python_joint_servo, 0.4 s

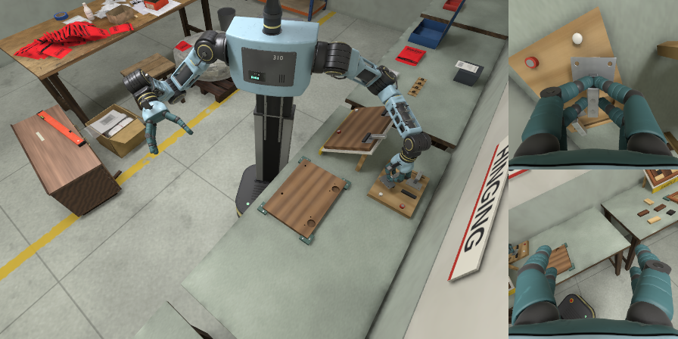R joints 6 41 23 127 -96 83 -98, 467 -257 415, 58 63 -51, 62 -75 -22, 112, tips 19 -66 131, 19 66 131, -19 66 131, -19 -66 131. L joints -45 44 41 96 57 -81 16, 218 582 84, 0 0 -100, -77 -64 0, 0, tips 19 7 129, 19 -7 129, -19 -14 131, -19 14 131. Torso joints 846. Base. Camera 983 154 1067, -56 -15 -81, -21 98 -3
right.servo_j([0.102, 0.720, 0.398, 2.210, -1.676, 1.451, -1.713])
right.gripper.move(0.112)
right.move_thumb(0.019, -0.066, 0.131)
right.move_index(0.019, 0.066, 0.131)
right.move_middle(-0.019, 0.066, 0.131)
right.move_ring(-0.019, -0.066, 0.131)
left.servo_j([-0.785, 0.766, 0.712, 1.677, 1.000, -1.411, 0.280])
left.gripper.move(0.000)
left.move_thumb(0.019, 0.007, 0.129)
left.move_index(0.019, -0.007, 0.129)
left.move_middle(-0.019, -0.014, 0.131)
left.move_ring(-0.019, 0.014, 0.131)
torso.move(0.846)
base.move(0.000, 0.000, 0.000)

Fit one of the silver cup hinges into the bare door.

right.servo_j([0.102, 0.720, 0.399, 2.210, -1.674, 1.452, -1.713])
left.servo_j([-0.672, 0.943, 0.379, 1.881, 0.988, -1.378, 0.051])
left.move_thumb(0.019, -0.011, 0.119)
left.move_index(0.019, 0.019, 0.111)
left.move_middle(-0.019, 0.018, 0.112)
left.move_ring(-0.019, -0.019, 0.111)
